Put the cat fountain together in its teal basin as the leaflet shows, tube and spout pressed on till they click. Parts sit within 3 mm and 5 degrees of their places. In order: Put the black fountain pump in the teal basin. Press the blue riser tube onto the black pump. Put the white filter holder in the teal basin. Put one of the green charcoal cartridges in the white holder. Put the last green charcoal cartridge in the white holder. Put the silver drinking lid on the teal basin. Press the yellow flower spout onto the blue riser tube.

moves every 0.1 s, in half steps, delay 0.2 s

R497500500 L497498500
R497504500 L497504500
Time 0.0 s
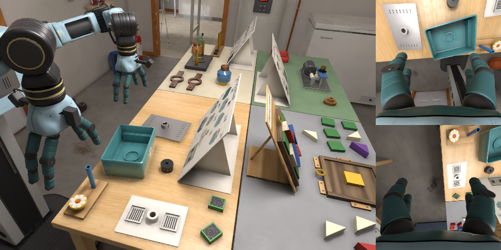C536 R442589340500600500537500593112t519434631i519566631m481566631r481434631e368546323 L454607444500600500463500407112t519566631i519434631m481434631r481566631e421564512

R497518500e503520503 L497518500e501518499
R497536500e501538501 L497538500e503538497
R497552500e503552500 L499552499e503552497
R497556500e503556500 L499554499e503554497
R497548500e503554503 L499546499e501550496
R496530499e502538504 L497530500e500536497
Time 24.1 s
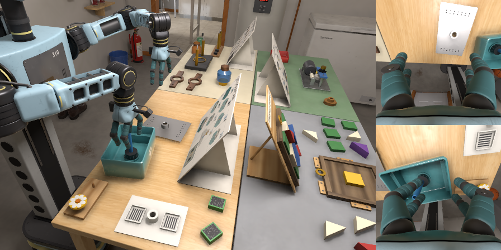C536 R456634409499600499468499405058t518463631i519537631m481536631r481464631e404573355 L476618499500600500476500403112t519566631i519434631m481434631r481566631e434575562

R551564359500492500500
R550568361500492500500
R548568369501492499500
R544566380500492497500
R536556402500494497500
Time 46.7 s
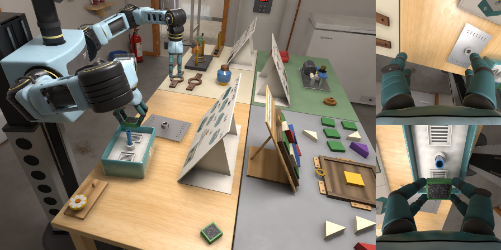C536 R452639442500600500400500509044t519472630i519532631m481531631r481471631e458564367 L490618519500600500502500400112t519566631i519434631m481434631r481566631e434575569

hold
hold
hold
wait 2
R499500499
R500500497
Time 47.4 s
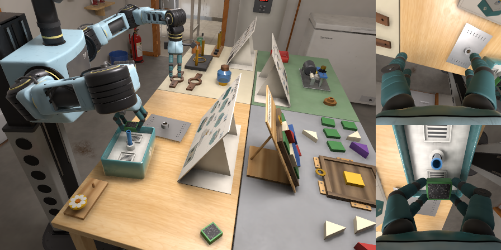C536 R451643443500600501400499509044t519472630i519532631m481531631r481471631e460566369 L490618518500600500502500400112t519566631i519434631m481434631r481566631e434575569

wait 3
R501520501
R503542503
R503562503
R500570500
R499560499t500518495m500469489
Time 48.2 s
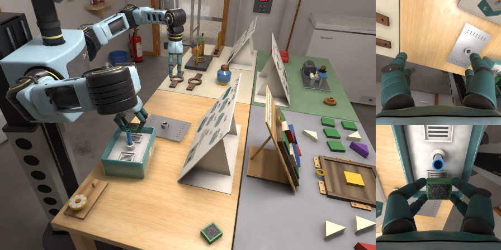C536 R452646443500600501400499509044t519472630i519532631m481531631r481471631e460567370 L490618518500600500502500400112t519566631i519434631m481434631r481566631e434575569

R499542499
R499524499
hold
hold
hold
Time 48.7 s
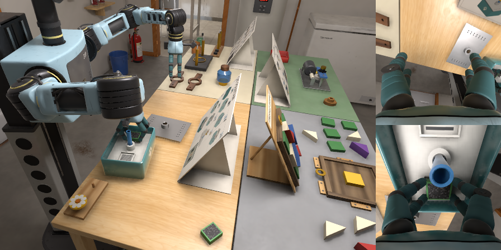C536 R452657443500600501400499509044t519472630i519532631m481530631r481470631e463573373 L490618518500600500502500400112t519566631i519434631m481434631r481566631e434575569

Rt500514497i500477494m500477493r500523493
R497500497t500505500i500492499m500492499r500508499
R497498497t500499500i500501500m500501500r500499500
R499494499t500497500i500503500m500503500r500497500
R499474499t500495500i500505500m500505500r500495500
R497448497501498501500t500484500i500515500m500515500r500485500
R495412490t500486500i500512500m500512500r500487500
R498386479500496500500t500491500i500507500m500508500
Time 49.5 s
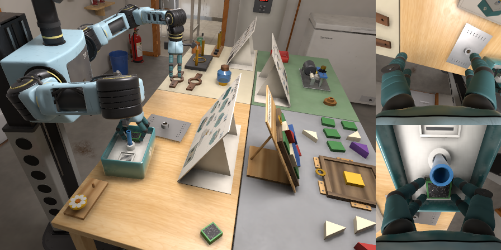C536 R452655443500600501400499509053t519467631i519536631m481535631r481466631e463572372 L490618518500600500502500400112t519566631i519434631m481434631r481566631e434575569

R512386449500490500500r500497500
R531402414499484501500e433476399
R554432386499478501500
R572462370497474500500
R583488364497472500500
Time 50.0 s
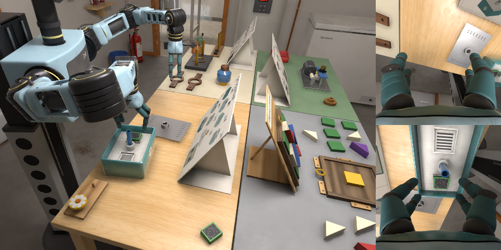C536 R455635435500600502400499503074t519455631i519545631m481545631r481455631e455565361 L490618519500600500502500400112t519566631i519434631m481434631r481566631e434575569

R590504362497472500500
R596514365497472500500
R598522365497472497500
R600526366497472497500e456532462
R598530368497472497500e469526474
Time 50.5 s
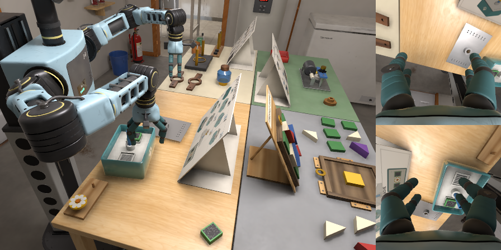C536 R473633409498600502401499484074t519455631i519545631m481545631r481455631e440572341 L490618518500600500502500400112t519566631i519434631m481434631r481566631e434575569

R600534369497472497500e481518485
R601536370497472497500
R601540370496472496500
R603542372496474496500
R601546373496474496500
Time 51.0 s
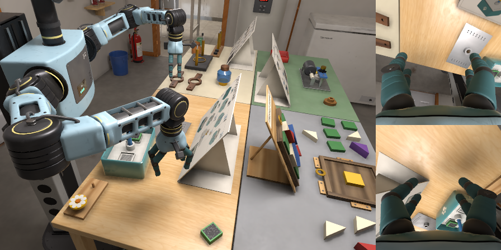C536 R493640384499600502406499465074t519455631i519545631m481545631r481455631e434578335 L490618518500600500502500400112t519566631i519434631m481434631r481566631e434575569

R600548377497474497500
R595550383497476497500
R587550395498478496500
R570548415497482494500
R550542437497486494500
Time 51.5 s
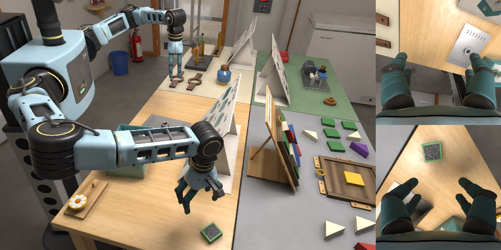C536 R513649360498600501414499449074t519455631i519545631m481545631r481455631e440581339 L490618518500600500502500400112t519566631i519434631m481434631r481566631e434575569

R530530462
hold
hold
hold
hold
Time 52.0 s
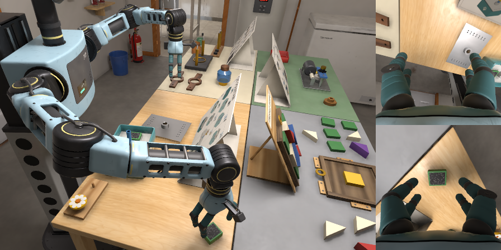C536 R522656350500600501418500443074t519455631i519545631m481545631r481455631e446585344 L490618518500600500502500400112t519566631i519434631m481434631r481566631e434575569

hold
R500518500500498500500t500506500i500495500m500495500r500504500
R500540503
R502562504499496501500i500495500r500504500
R500572503t500505500i500495500m500495500r500504500
R500564503t500505500i500495500m500495500r500504500
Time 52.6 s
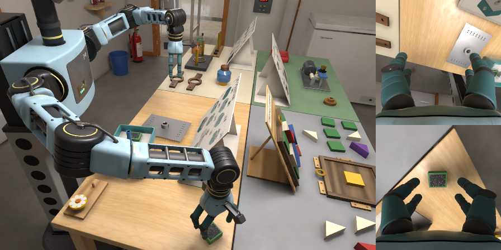C536 R522658350500600500418501442067t519459631i519542631m481542631r481457631e447586344 L490618518500600500502500400112t519566631i519434631m481434631r481566631e434575569

R499548501t500505500i500495500m500495500r500505500
Rt500505500i500495500m500495500r500505500
R497512500t500505500i500495500m500495500r500505500e507502507
Rt500505500i500495500m500495500r500505500e506498505
Rt500505500i500495500m500495500r500505500
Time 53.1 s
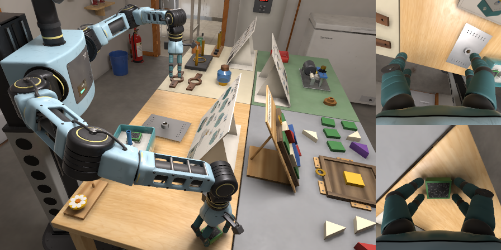C536 R522670350500600500419499441054t519466631i519536631m481536631r481463631e449591347 L490618518500600500502500400112t519566631i519434631m481434631r481566631e434575569

Rt499500500i500499500m500495500r500505500
Rt500499500m500500499r500505500
Rt500504499i500494499m500494499r500505499
Rt500513497i500482496m500483496r500516496
Rt500519495i500472492m500471492r500527492
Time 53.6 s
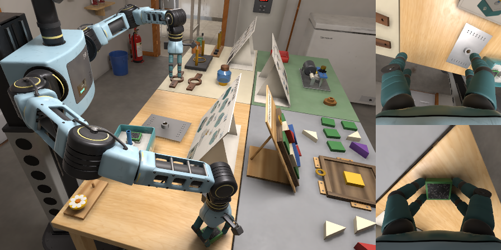C536 R523670350500600500419500441049t518469631i519533631m481532631r481468632e450591347 L490618518500600500502500400112t519566631i519434631m481434631r481566631e434575569

Rt500520494i500469490m500469490r500530490
R496498502
hold
R497496503
hold
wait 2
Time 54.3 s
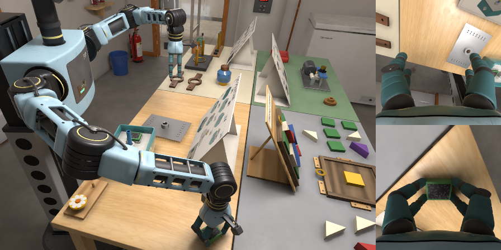C536 R522670350500600500419500441044t519471630i519531631m481530631r481470631e449591347 L490618518500600500502500400112t519566631i519434631m481434631r481566631e434575569

hold
R490478507500504500500
R482458516500508500500
R460442537500518500500
R440436556500528500500
R421440576501538501500
R410448588501546501500
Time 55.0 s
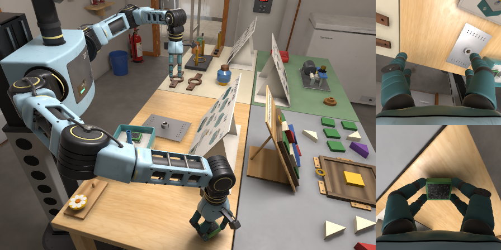C536 R520665352500600500417500445044t519471630i519531631m481530631r481470631e447588344 L490618518499600500502500400112t519566631i519434631m481434631r481566631e434575569

R403456596501548501500
R400458598501550501500
R399458600503550503500e468486481
R400456598503550503500e474482487
R406454593502548504500
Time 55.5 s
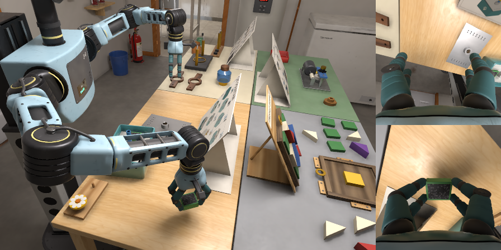C536 R504655369501600499404501471044t519471630i519531631m481530631r481470631e436583336 L490618518499600500502500400112t519566631i519434631m481434631r481566631e434575569

R414452584502542504500
R429456568502534504500
R445464550503526503500
R466476531
R482486516501508501500
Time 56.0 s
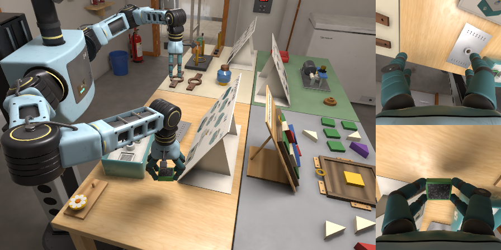C536 R486646387500600500400500502044t519471630i519531631m481530631r481470631e432580334 L490618518499600500502500400112t519566631i519434631m481434631r481566631e434575569

hold
hold
hold
R497500500
hold
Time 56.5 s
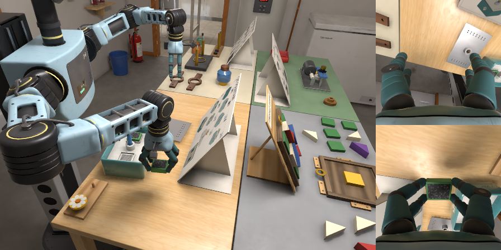C536 R482643391500600501400499509044t519471630i519531631m481530631r481470631e431579334 L490618518500600500502500400112t519566631i519434631m481434631r481566631e434575569

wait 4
B497502500
B488509500
R496498502 B476518500
B466526500
B459531501
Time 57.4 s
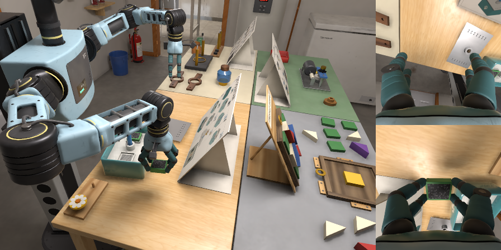C536 R481644392499600501400499509044t519471630i519531631m481530631r481470631e429579335 L489619519499600500502500400112t519566631i519434631m481434631r481566631e432575570

B455534501
B456533500
B462529500
B471522501
B482513500
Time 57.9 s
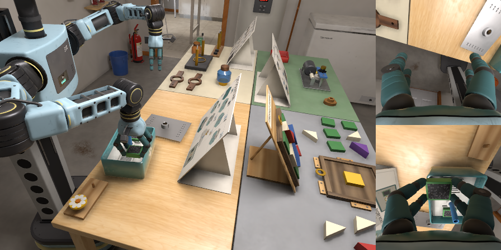C536 R457643409500600501400500509044t519471630i519531631m481530631r481470631e407579351 L465618536500600500502500400112t519566631i519434631m481434631r481566631e409575587

hold
hold
hold
hold
hold
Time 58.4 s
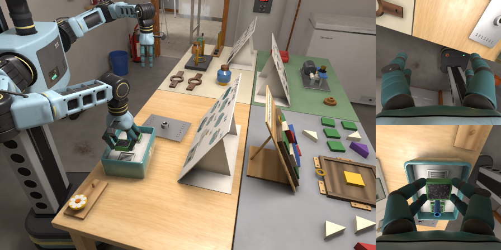C536 R449644415499600501400499509044t519471630i519531631m481530631r481470631e399579358 L457618542500600500502500400112t519566631i519434631m481434631r481566631e401575592

hold
hold
hold
R500520500
R499540501
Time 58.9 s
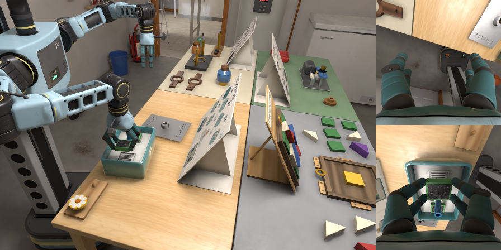C536 R449644415500600501400499509044t519471630i519531631m481530631r481470631e399579358 L457618542500600500502500400112t519566631i519434631m481434631r481566631e401575593

R497560503
R499568501
R499558501500500500500
R497544500
R497524500
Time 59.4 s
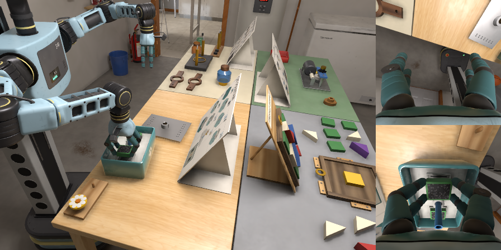C536 R449652415499600501400499509044t519471630i519531631m481530631r481470631e400581358 L457618542500600500502500400112t519566631i519434631m481434631r481566631e401575593

hold
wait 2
Rt500509498i500484496m500484496r500515496
Rt500501500i500501500m500501500r500501500
R500498500t500498500i500502500m500502500r500498500
R500494500t500496500i500504500m500504500r500496500
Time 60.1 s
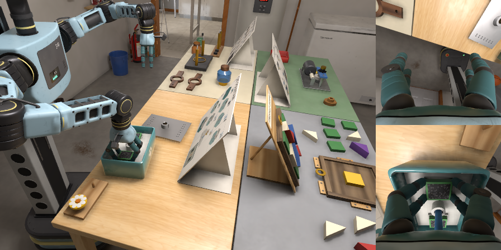C536 R449657415499600501400499509045t519471630i519532631m481531631r481470631e401583359 L457618542500600500502500400112t519566631i519434631m481434631r481566631e401575593

R500476500t500492500i500506500m500506500r500492500
R499452501t500492501i500506500r500492500
R503420506500496500500t500495501i500503500r500495500
R512394514500490500500m500501500r500498500e507464510
R525386534500478500500i500499500e529456524
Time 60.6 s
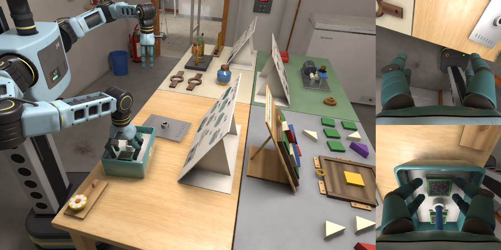C536 R449653415499600501400499508060t519462631i519539631m481538631r481462631e401582358 L457618542500600500502500400112t519566631i519434631m481434631r481566631e401575593

R537392557500464500500e551446545
R548420580499450501500e575456564
R553450601500440500500e585464579
R554482613500434500500
R550504620501432499500
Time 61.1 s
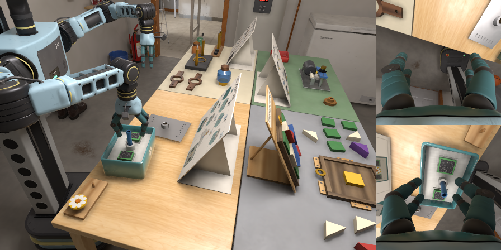C536 R456633424499600500401499487061t519462631i519538631m481538631r481462631e407574364 L457618542500600500502500400112t519566631i519434631m481434631r481566631e401575593

R545524621501432499500
R543536622503432497500
R540546622503434497500
R536554620501434496500
R534560619501436496500
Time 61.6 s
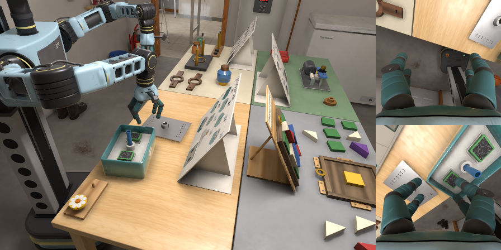C536 R466635448498600499417498444061t519462631i519538631m481538631r481462631e423572383 L457618542500600500502500400112t519566631i519434631m481434631r481566631e401575593

R531564619503436497500
R530564612503440497500
R525562602503446497500
R519554583503456497500
R514544562503466497500
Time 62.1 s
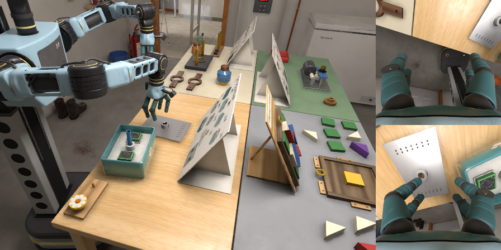C536 R473647471498600499448498415061t519462631i519538631m481538631r481462631e434579405 L457618542500600500502500400112t519566631i519434631m481434631r481566631e401575593

R507528537501478496500
hold
R500506506
hold
hold
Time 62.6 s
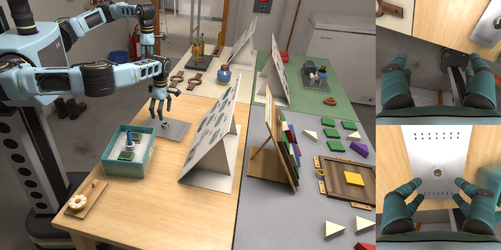C536 R476654482500600499465499406061t519462631i519538631m481538631r481462631e435585418 L457618542500600500502500400112t519566631i519434631m481434631r481566631e401575593

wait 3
R498498496
hold
R498498496
hold
hold
R497518497t500505500i500495500m500495500r500505500
R497540497
R496562499t500505500i500495500m500495500r500505500
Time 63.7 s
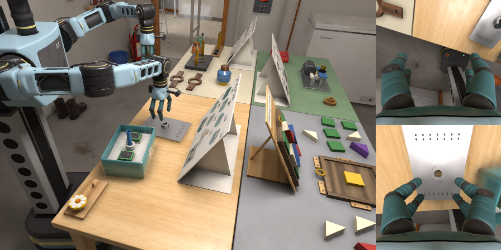C536 R476654481500600500465500406061t519462631i519538631m481538631r481462631e435585418 L457618542500600500502500400112t519566631i519434631m481434631r481566631e401575593

R496572499t500505500i500495500m500495500r500505500
R497564497t500505500i500495500m500495500r500505500
R499546499t500505500i500495500m500495500r500505500
R499526499t500505500i500495500m500495500r500505500
Rt500505500i500495500m500495500r500505500
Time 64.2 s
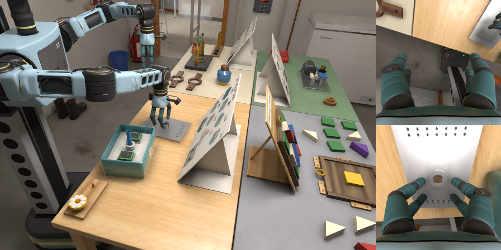C536 R476665481500600499465499406046t519469631i519531631m481531631r481468631e435590419 L457618542500600500502500400112t519566631i519434631m481434631r481566631e401575593

Rt500506500i500495500m500495500r500505500
Rt500506500i500495500m500495500r500505500
R497500497t500503500i500495500m500495500r500505500
Rt500500499i500499500m500495500r500505500
R497500497501500501500m500495500r500505500
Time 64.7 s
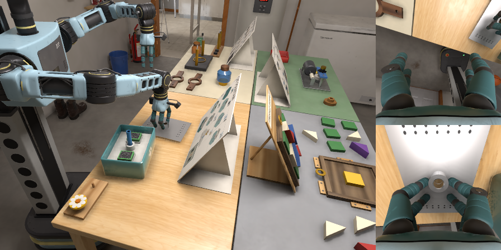C536 R476668482500600500466500406032t519477632i519525631m481525631r481475631e435592420 L457618542500600500502500400112t519566631i519434631m481434631r481566631e401575593

Rm500495500r500505500
Rm500495500r500505500
Rt500504499i500492498m500494498r500506498
Rt500512497i500481494m500485494r500515494
Rt500518494i500471488m500477488r500523488
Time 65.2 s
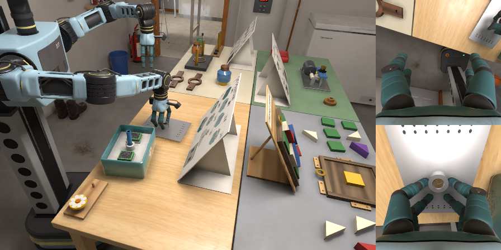C536 R476668481500600500466500406033t519476631i519525631m481517631r481482631e435592420 L457618542500600500502500400112t519566631i519434631m481434631r481566631e401575593

R499494499t500519493i500471487m500479488r500521488
R500472497t500520493i500470487m500484492r500516492
R503444497501504499500m500485492e501466496 Le500500500
R511408491501512499500
R522384479499524499500
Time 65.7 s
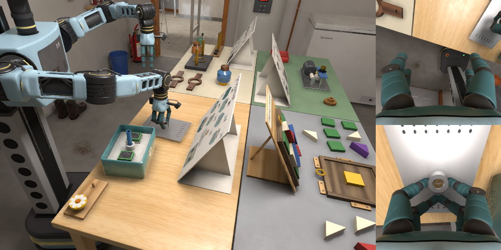C536 R476668481499600500466500406028t519478630i519522631m481505626r481494626e435592420 L457618542500600500502500400112t519566631i519434631m481434631r481566631e401575593

R531374458500542500500
R534380436500558500500
R531400417500570500500
R523422401499580501500
R516440392499584501500
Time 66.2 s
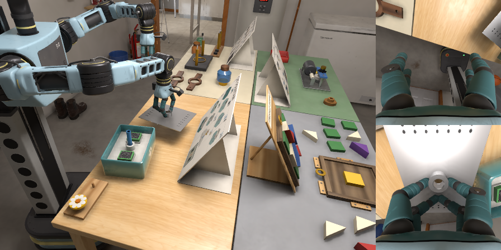C536 R481647476500600500448500415028t519478630i519522631m481505627r481495627e435581415 L457618543500600500502500400112t519566631i519434631m481434631r481566631e400575593

R507454387499588501500
R499464384499588501500
R491470383499588501500
R487476387499584501500
R485480396499578501500
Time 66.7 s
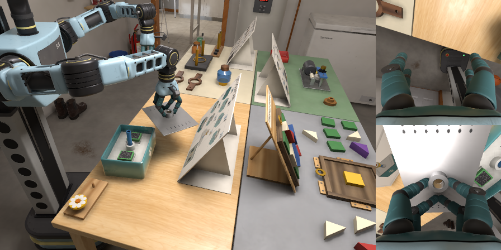C536 R484635456500600500410500456028t519478630i519522631m481505627r481495627e431574400 L457618542500600500502500400112t519566631i519434631m481434631r481566631e400575593

R486486416499564501500
R486490435499550501500
R491494459499532501500
R494494478
hold
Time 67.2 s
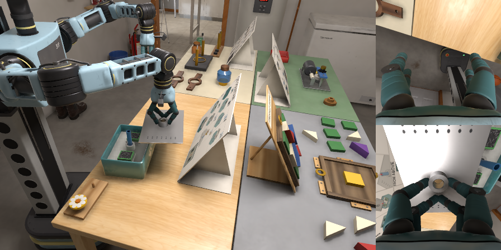C536 R482632437500600500400500505028t519478630i519522631m481505627r481495627e425572385 L457618542500600500502500400112t519566631i519434631m481434631r481566631e400575593

hold
hold
hold
R479498499
R460500499e485492481
R432500497e473490464
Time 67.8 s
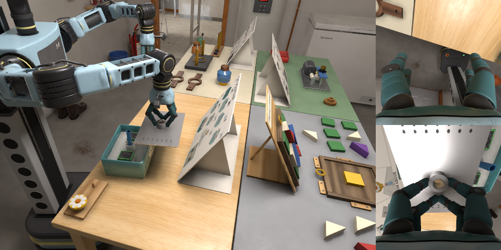C536 R481631434499600500401499512028t519478630i519522631m481505627r481495627e424572384 L457618542500600500502500400112t519566631i519434631m481434631r481566631e400575593

R411500496e464492453
R395500498503500500500e457494446
R388504497
R395504498
R409504498
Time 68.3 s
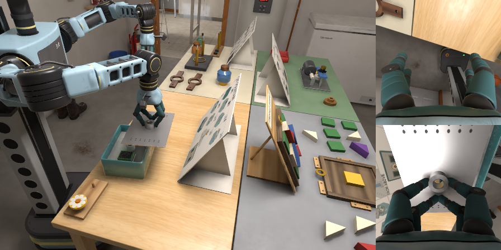C536 R469632434500600500401500512028t519478630i519522631m481505627r481495627e418571376 L457618542499600500502500400112t519566631i519434631m481434631r481566631e400575593

R433502498
R455504499
R473512500i500469486
R484520499
R493524499
